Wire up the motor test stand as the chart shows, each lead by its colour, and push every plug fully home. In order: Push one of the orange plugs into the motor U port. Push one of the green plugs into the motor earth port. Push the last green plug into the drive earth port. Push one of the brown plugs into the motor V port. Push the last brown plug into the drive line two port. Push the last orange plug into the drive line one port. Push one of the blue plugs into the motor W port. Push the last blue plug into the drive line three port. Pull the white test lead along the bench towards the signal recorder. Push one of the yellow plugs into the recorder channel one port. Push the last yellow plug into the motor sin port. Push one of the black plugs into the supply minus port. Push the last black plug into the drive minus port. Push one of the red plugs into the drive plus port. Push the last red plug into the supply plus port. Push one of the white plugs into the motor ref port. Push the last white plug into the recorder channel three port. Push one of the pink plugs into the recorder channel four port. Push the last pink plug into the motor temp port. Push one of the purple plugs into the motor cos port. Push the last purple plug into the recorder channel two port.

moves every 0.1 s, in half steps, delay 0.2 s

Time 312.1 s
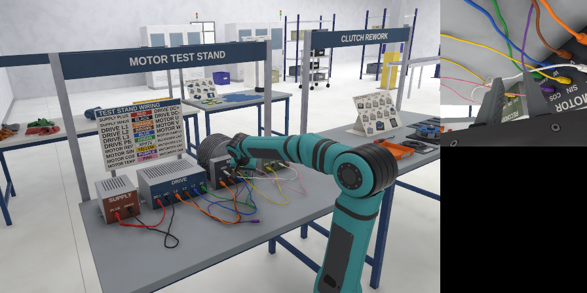C519 R521655567520581555406499535026

R501498387494572502500
R501500387494572502500
R499504388493572504500
R499518397494572505500
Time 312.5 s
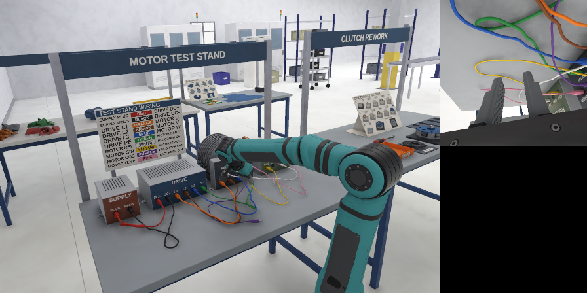C519 R522655552536583543424499565026

R500536406494572505500
R499556421494572505500
R498572432494568505500
R499570445496558504500
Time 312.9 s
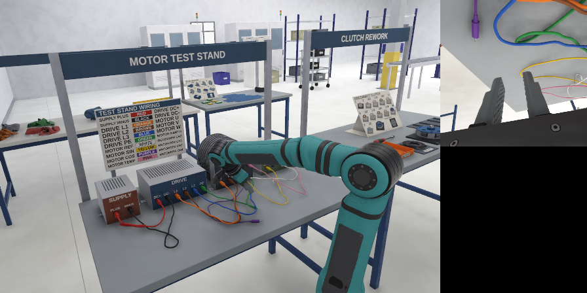C519 R522657533548585522461498592026

R498556459496546504500
R500536473497528503500
hold
R500504494499506501500
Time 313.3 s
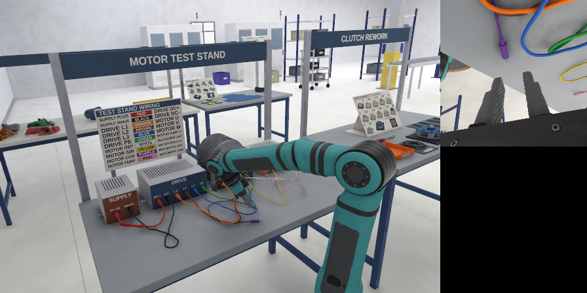C519 R521668523551586504494499600026

R500500497
hold
hold
hold
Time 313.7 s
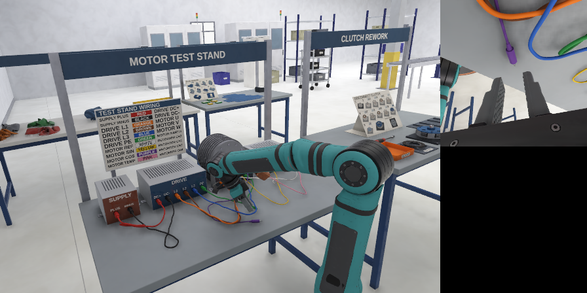C519 R521670522550587500500500600026

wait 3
R508512500
R514528501
R521548500
R526562499
R523564498
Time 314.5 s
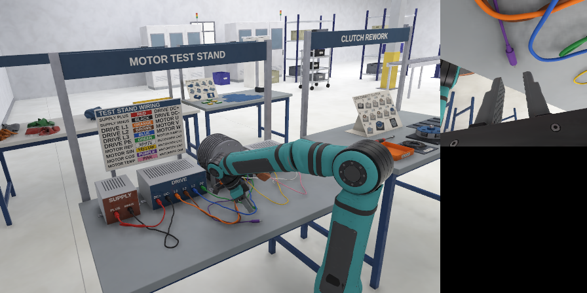C519 R522672522550587500500500600026

R520558498
R511540498
R507526499
hold
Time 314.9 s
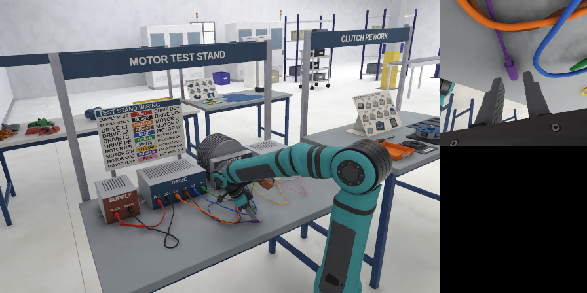C519 R526682522550587500501500600026

hold
hold
R501498499500500500474
hold
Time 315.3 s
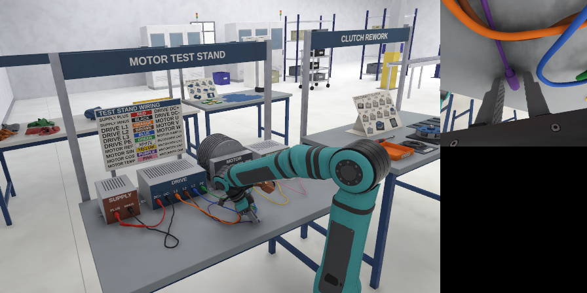C519 R526686522550587500501500600026

hold
hold
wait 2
R506488500
R514476501500498500500
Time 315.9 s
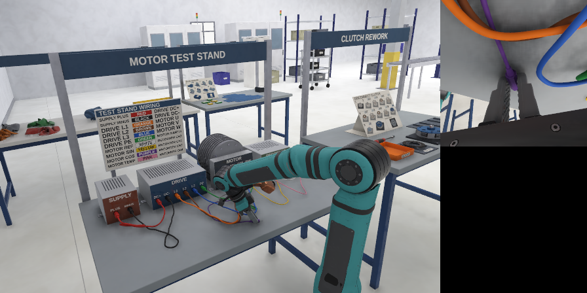C519 R526686522550587500501500600012

R529460506500496500500
R548450511500490500500
R569450524500482500500
R587456532501472499500
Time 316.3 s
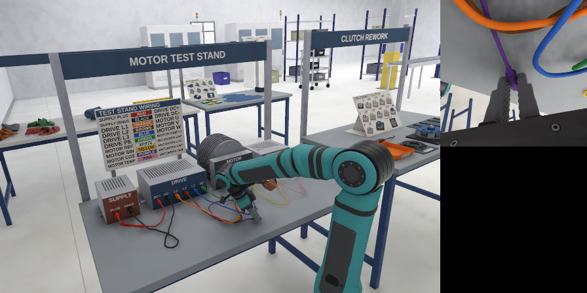C519 R529682523550587500499500600012

R601464538501466499500
R608468540501462499500
R611470543501458499500
R608470549501456499500
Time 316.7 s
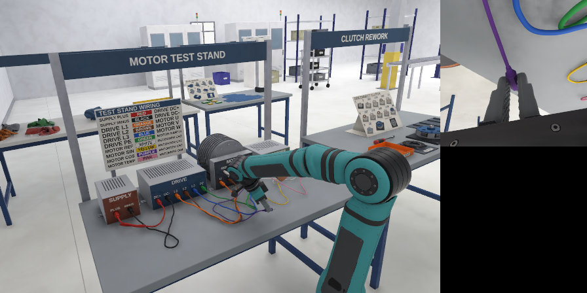C519 R543675528549587507484501599012

R600470558501452499500
R592470571503448497500
R585470580504442499500
R580468587504440499500
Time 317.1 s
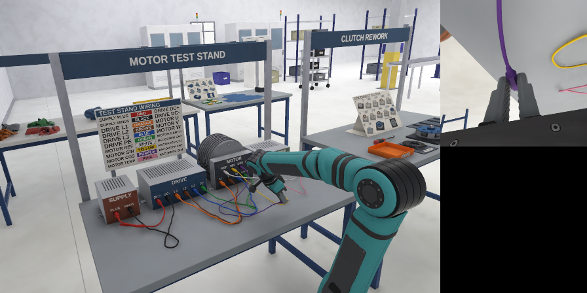C519 R560671536545587519460501592012

R576468588503438500500
R571470586501442499500
R559474573503450497500
R546478555504464499500
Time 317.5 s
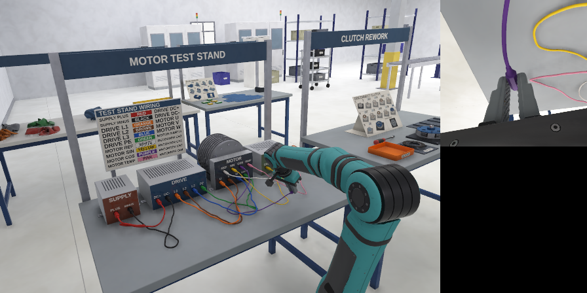C519 R573666550536587533432501573012

R528486531503478500500
hold
hold
hold
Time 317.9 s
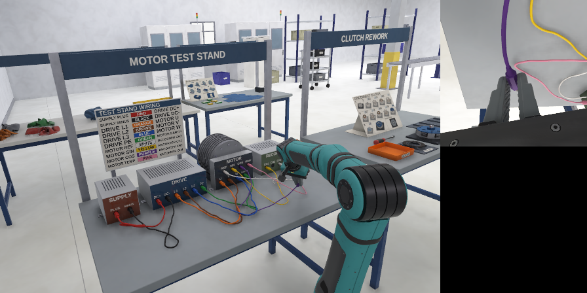C519 R580664559530587540419501559012

hold
R499484514500492500500
R497468532501482501500
R492454569501466501500
R487450600501452501500
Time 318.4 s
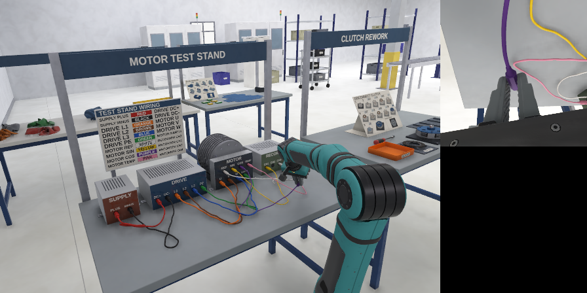C519 R580663560529587541418501557012

R484460629500442500500
R483474646500438500500
R481486656501436501500
R482494660503434500500
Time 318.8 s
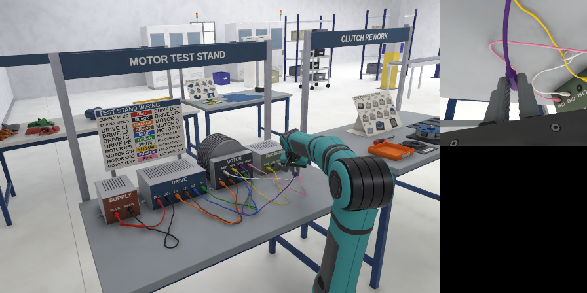C519 R578656574518587546407501536012

R482496660503434500500
R484502659503434500500
R481518650501434501500
R482540636501436501500
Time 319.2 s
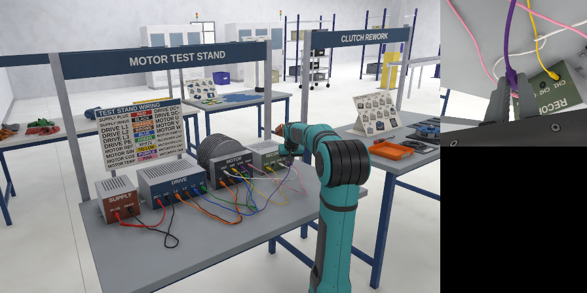C519 R575655600501587549400501500012

R482570615501440501500
R482588594501448501500
R479590575501462501500
R475576559501476501500
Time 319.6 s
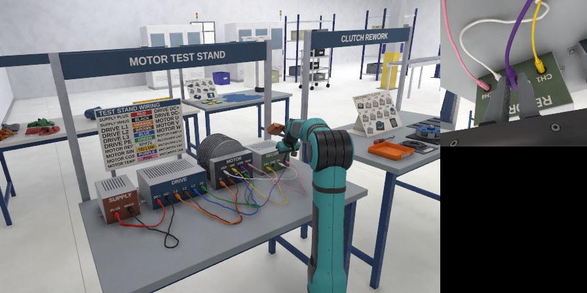C519 R572660623484587546406501465012

R476552543
R481532527
R489514515
hold
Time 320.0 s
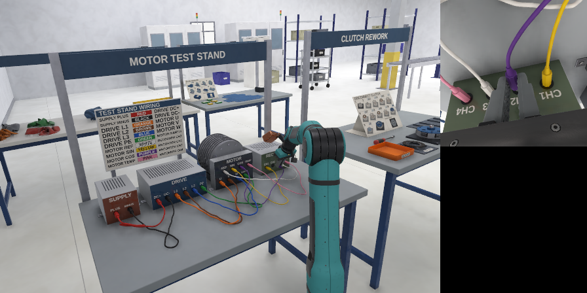C519 R569674635475587543414500449012

hold
hold
hold
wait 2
R499494496
